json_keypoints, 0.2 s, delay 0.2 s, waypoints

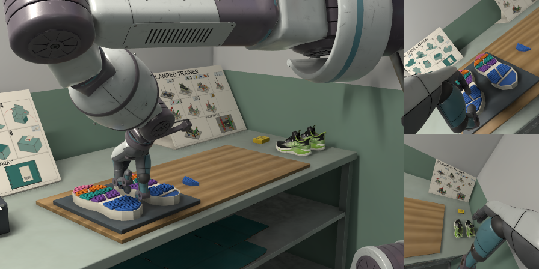R 650 -183 334, 0 0 -100, 100 0 0, 119, tips 21 -14 152, 30 130 154, 6 130 155. L 362 494 74, -1 0 -100, -93 -38 1, 17, tips 24 -32 133, 26 -85 136, 9 -54 84. Base. Camera -872 719 539, 92 -30 -24, -31 -95 0
{"right": {"points": [650.1, -183.4, 453.7, 580.8, -183.4, 333.6, 719.8, -183.4, 333.8], "thumb": [21.3, -13.6, 151.9], "index": [30.0, 129.6, 153.6], "middle": [5.7, 130.3, 154.5]}, "left": {"points": [362.7, 494.7, 194.4, 344.7, 487.3, 74.5, 379.3, 501.4, 74.3], "thumb": [24.1, -31.8, 133.2], "index": [25.6, -84.7, 135.7], "middle": [8.9, -54.4, 84.4]}, "base": [0.0, 0.0, 0.000]}

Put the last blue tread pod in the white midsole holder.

{"right": {"points": [650.5, -183.2, 453.2, 581.2, -183.2, 333.2, 720.2, -183.2, 333.3]}, "left": {"points": [424.4, 438.9, 195.5, 405.6, 440.1, 75.6, 442.3, 436.8, 75.5], "thumb": [24.2, -31.7, 133.2], "index": [25.6, -84.9, 135.7], "middle": [8.9, -54.4, 91.4]}, "base": [-0.4, -0.4, 0.000]}
